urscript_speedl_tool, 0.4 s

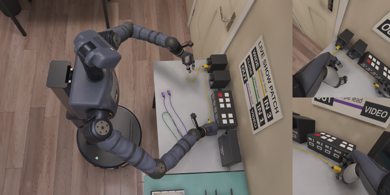R 431 1497 441, 19 89 41, 96 -26 13, 12, tips 15 28 124, 15 65 125, 7 44 74, -10 40 66, -21 39 60. L 311 1357 740, 33 63 -70, -56 -47 -68, 18, tips 15 -24 124, 15 -70 125, 6 -43 74, -10 -40 66, -21 -39 59. Base. Camera 2322, 3 93 38, 100 -3 0

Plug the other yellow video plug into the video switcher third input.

speedl(in_tool([-0.003, 0.000, 0.012, 0.00, 0.00, 0.00]), a=5) # right
rq_move(225) # right
set_thumb([0.000, 0.000, 0.000]) # right
set_index([0.000, 0.000, 0.000]) # right
set_middle([0.000, 0.000, 0.000]) # right
set_ring([0.000, 0.000, 0.000]) # right
set_little([0.000, 0.000, 0.000]) # right
speedl(in_tool([-0.001, 0.001, 0.001, 0.00, 0.00, 0.00]), a=5) # left
rq_move(207) # left
set_thumb([0.000, 0.000, 0.000]) # left
set_index([0.000, 0.000, 0.000]) # left
set_middle([0.000, 0.000, 0.000]) # left
set_ring([0.000, 0.000, 0.000]) # left
set_little([0.000, 0.000, 0.000]) # left
set_base([0.000, 0.000, 0.000])
